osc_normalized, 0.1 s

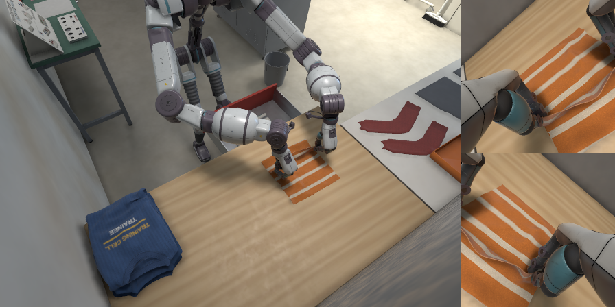R 834 -33 854, -32 -4 -95, 94 13 -32, 0, tips 21 44 151, 35 55 152, 6 56 152. L 827 194 859, -31 3 -95, -94 11 32, 0, tips 18 -53 152, 33 -61 154, 5 -60 153. Base. Camera 1301 -560 1971, -49 28 -83, 50 87 0

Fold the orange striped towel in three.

[0.019, 0.001, -0.034, -0.010, 0.044, 0.000, 1.00, 0.000, 0.000, 0.000, 0.000, 0.000, 0.000, 0.000, 0.000, 0.000, 0.017, 0.002, -0.032, 0.004, 0.042, 0.000, 1.00, 0.000, 0.000, 0.000, 0.000, 0.000, 0.000, 0.000, 0.000, 0.000, 0.000, 0.000, 0.000]
